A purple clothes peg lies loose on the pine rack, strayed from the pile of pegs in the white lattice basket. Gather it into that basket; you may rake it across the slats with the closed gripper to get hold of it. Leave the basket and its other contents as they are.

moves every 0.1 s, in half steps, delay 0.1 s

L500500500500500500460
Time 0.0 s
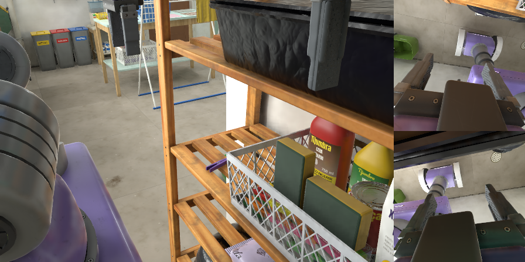C526 R535525308500600500546500411094e467457277 L461539431500600500546500411094e397458398

L505512504502498499460
L514532510502498496460
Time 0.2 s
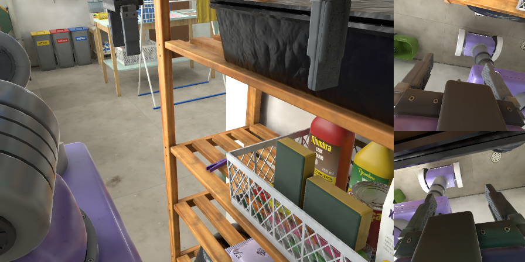C526 R535525308500600500546500411094e467457277 L461539431500600500546500411094e397458398

L522552514501496494500
L523568516501494494460
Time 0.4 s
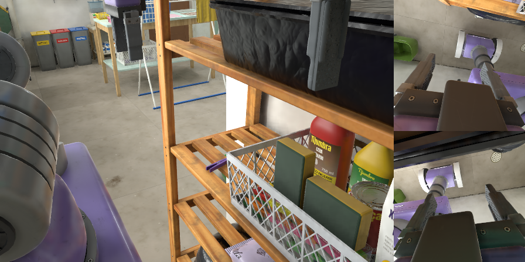C526 R535525308500600500546500411094e467457277 L463543432502600501547500412080e399457399

L524582518501492494467
L522594519501492494500
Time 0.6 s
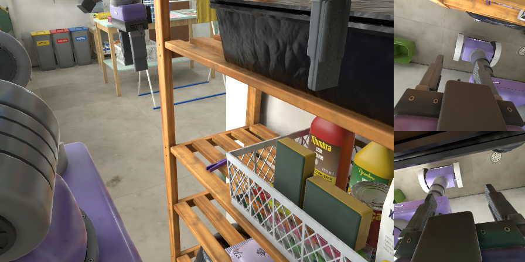C526 R535525308500600500546500411094e467457277 L465551434503600501549499413051e403457402

L524598518502490496500
L523600516502490496500
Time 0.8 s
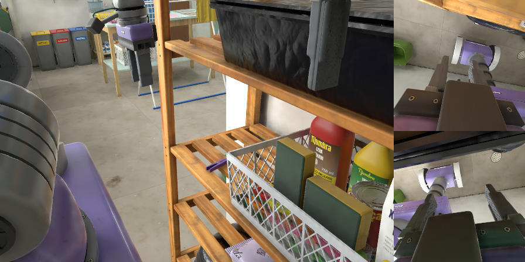C526 R535525308500600500546500411094e467457277 L468561436505600501552499415040e409458406

L526600514504490495500
L529600514505490494500
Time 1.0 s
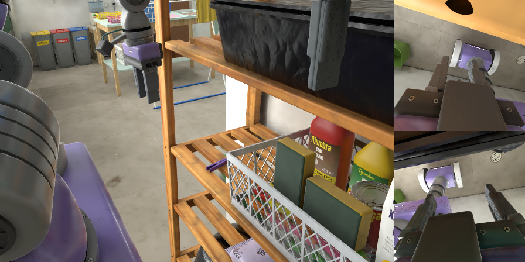C526 R535525308500600500546500411094e467457277 L470572437506600502555499417040e417460412

L539596512509488492500
L550592510511488488500
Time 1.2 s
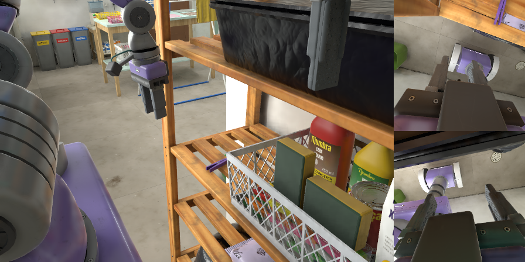C526 R535525308500600500546500411094e467457277 L474583439508600505558499419040e426463417

L556576508513490484500
L555554503515492483500
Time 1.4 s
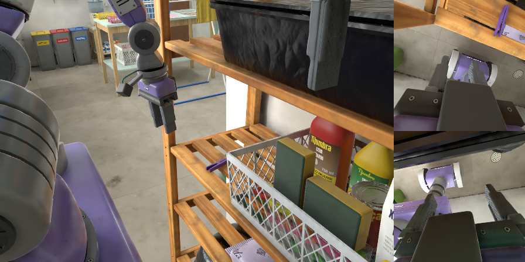C526 R535525308500600500546500411094e467457277 L479593440512599509562500421040e437467421

L553538500515494483500
L560530500518494480500e642536389
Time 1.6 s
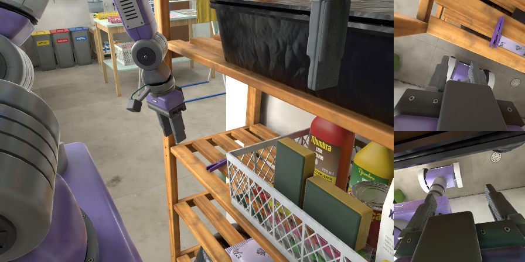C526 R535525308500600500546500411094e467457277 L485598440518597514564500423040e450470417

L573522504524494474500e633552379
L575514504527496472500e610560384
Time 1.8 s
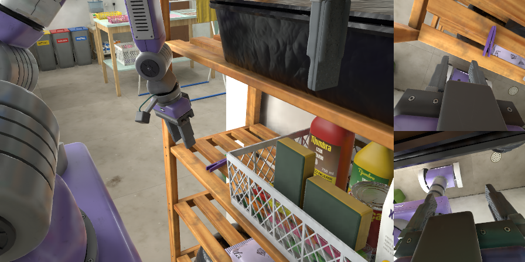C526 R535525308500600500546500411094e467457277 L491601440524595521566500425040e464474407

L569508502525496473500e585560397
L558506500521498478500e563558414
